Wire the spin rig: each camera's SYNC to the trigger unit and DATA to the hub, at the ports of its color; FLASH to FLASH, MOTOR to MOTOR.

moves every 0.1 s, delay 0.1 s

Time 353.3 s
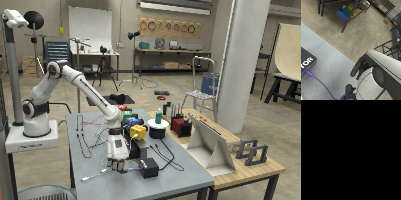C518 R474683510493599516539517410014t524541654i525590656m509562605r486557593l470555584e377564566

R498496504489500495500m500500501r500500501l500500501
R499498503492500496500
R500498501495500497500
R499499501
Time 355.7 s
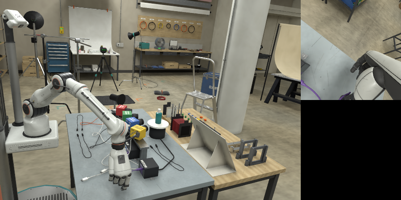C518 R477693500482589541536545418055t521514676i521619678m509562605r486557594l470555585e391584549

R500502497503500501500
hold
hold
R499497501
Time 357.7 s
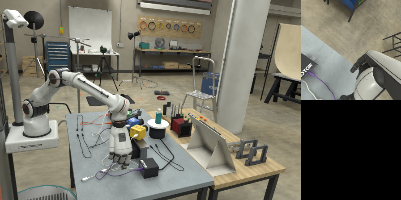C518 R476661502481588544535548420055t521514676i521619678m509562605r486557594l470555585e385575553

R497501502499504500500t500503500i500497500
R495503504499509499500t500507499i500491496
R493504507498513499500t500511492i500488488
R491506509497517499500t500512485i501488482
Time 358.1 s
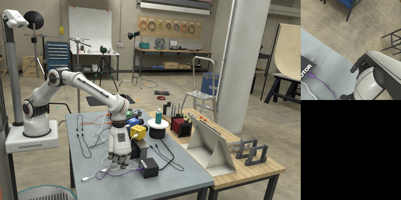C518 R475663503485588545528547416047t521518676i521612676m509562605r486557594l470555585e383572555

R490507510496518499500i502489483
R490507509496518499500t500503491i502490490
R491506509496518500500t502506491i502490496
R491507510496518501500t503511493i501494499
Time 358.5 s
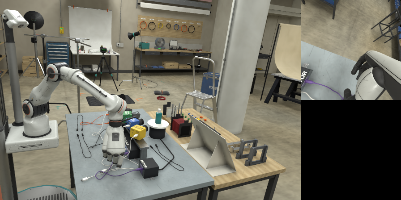C518 R472666507499591542504542409029t522529661i524597657m509562605r486557594l470555585e379567560

R492507510497518501500t502511495i500496500
R492507510497518501500
R491507510496518501500t499496502i501497499l500500499
R491507510496518501500t500505497i502488496m500500497r500501497l500501497
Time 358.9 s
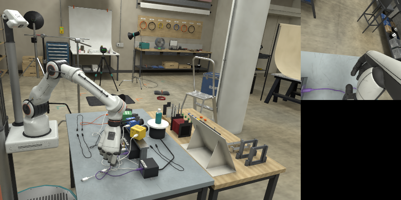C518 R470670511509593536478538410015t524540655i524593657m509562605r486557594l470555585e378565563

R492507510497518501500t500502499i500499500m500500501r499500500l501500500
R492507510497517502500t501508497i500496499m500500499r500500499l501500499
R492507511497517502500t501500501i499506502m500500502r500500502l500499502
R492508511497518502500t500499501l500500501
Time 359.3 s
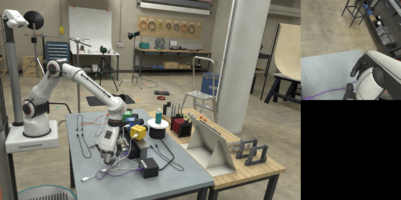C518 R467673515517595528453532418010t524544653i525588655m509561604r486557593l470556584e379565566

R492508510498518503500r500500501
R493507510498518503500
R493507510498518503500
R493508511498518503500
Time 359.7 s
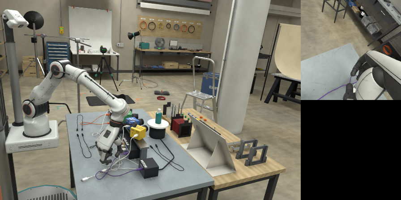C518 R464677519520596519431527433013t524542654i525592656m509561605r486557594l470555585e383567567

R493507510498518503500
R493507510498518503500
R493508510499518503500
R493508510499518503500
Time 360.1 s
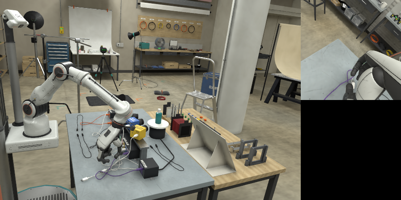C518 R462681523520597510414522454014t524542654i525592656m509561605r486557594l470555585e387570568

R493507510499517503500
R493507510499517503500
R493508509500518504500
R494507509500518504500
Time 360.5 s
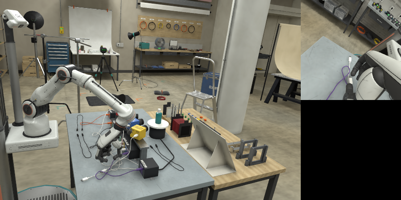C518 R459685527517599503404517479014t524542654i525592656m509561605r486557594l470555585e391575567

R493507509500518503500
R493507510500518503500
R493508509500518503500
R494508509501518503500
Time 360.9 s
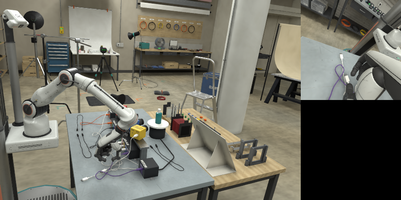C518 R457688531512599499401512507014t524542654i525592656m509561605r486557594l470555585e394579565

R493508508501518503500
R494507508501518503500
R493507509502518503500
R494507509502517503500
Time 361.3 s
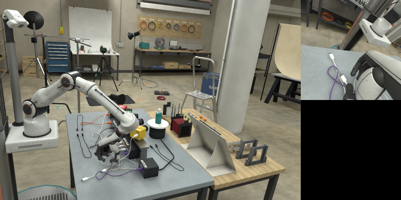C518 R454692535506600497406507535014t524542654i525592656m509561605r486557594l470555585e396583562

R493507508502518503500
R494507508502517502500
R495505506502514501500
R496503504502510501500
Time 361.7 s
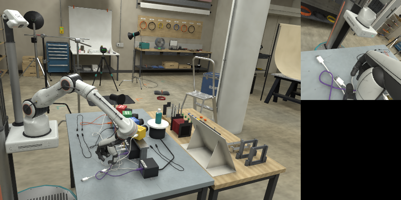C518 R452695538501600499419502558014t524542654i525592656m509561605r486557594l470555585e396585559

R497501502501505501500
hold
R499499501
hold
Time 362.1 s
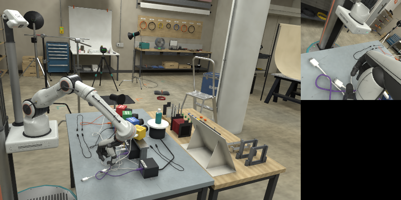C518 R451696539500600500423500564014t524542654i525592656m509561605r486557594l470555585e396585559

R498500500500500499500
R496507495498501496500
R495515490496502494500
R494520490495502493500
R495519491496501494500
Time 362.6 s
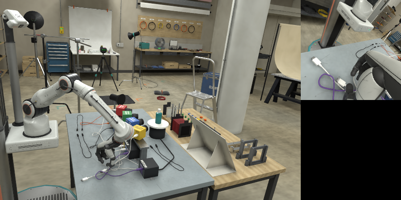C518 R451701536505600496424507565014t524542654i525592656m509561605r486557594l470555585e394583558

R496515496498501496500
R497509500499501499500
R495504504500503500500
R494501507501504501500
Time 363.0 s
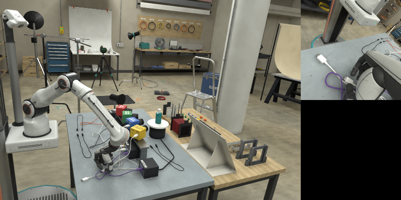C518 R449707535509599492426512566014t524542654i525592656m509561605r486557594l470555585e394582558

R493499507501505501500
R493498508501505501500
R493498507501505501500
R494499507502505501500
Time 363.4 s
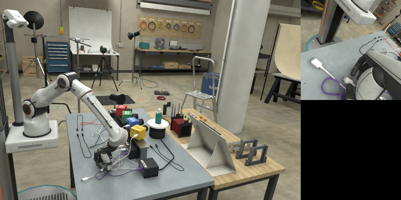C518 R447707538507600493431510572014t524542654i525592656m509561605r486557594l470555585e393581558

R495500505502504501500
R498501503502502502500
R500501501503501502500
R501501500503500503500
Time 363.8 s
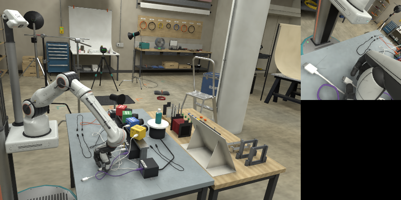C518 R446708540504600496434506575014t524542654i525592656m509561605r486557594l470555585e393582557

R502501499503500503500
R502502500502500502500
R500501500501500501500
hold
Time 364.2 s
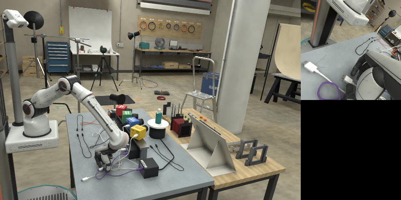C518 R446708540500600500434500575013t524542654i525591656m509561605r486557594l470555585e396586555

Ri499500501
hold
hold
R500499500
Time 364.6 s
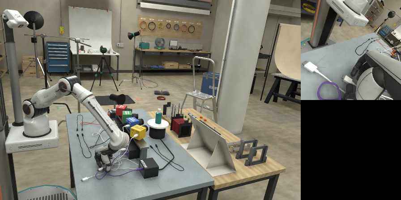C518 R446708540500600500434500575013t524541654i525591656m509561605r486557594l470555585e396586555

R500498500i499501502
hold
hold
hold
Rt500505500i500494500
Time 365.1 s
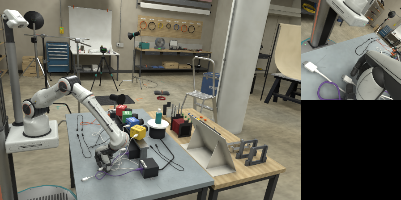C518 R446708540500600500434500575014t524542654i524591657m509561605r486557594l470555585e395586555

Ri501494499
Ri501494499
Rt500502500i501494499
Rt500502500
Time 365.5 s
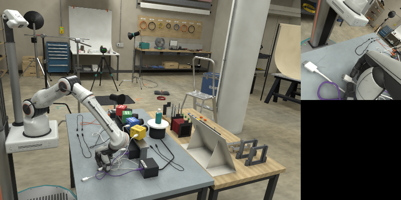C518 R446708540500600500434500575006t524546655i525585656m509561605r486557594l470555585e396586555

Rt500502500i500495500
Rt500499500i500499500
Rt500502499i500497499m500501498r500500498l500500498
Rt501503498i501496498m500500495r500500496l501500496
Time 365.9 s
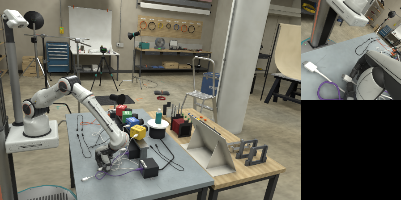C518 R446708540500600500434500575004t524546655i526583657m509561605r486557593l470556584e395586555

Rt501504498r500500496l501501496
Rm500500495r500500496l501501496
Rt500504499i500496499m500500496r500500496l501501496
Rm500500496r500500496
